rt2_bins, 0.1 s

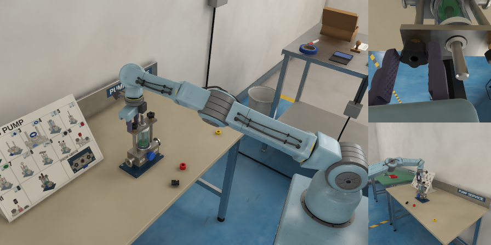R 775 -1 1010, -2 1 -100, 2 -100 -1, 36. Base. Camera 220 840 1752, 32 -74 -59, -90 -42 5

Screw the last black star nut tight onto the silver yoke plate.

0 127 129 128 129 128 122 158 128 128 128
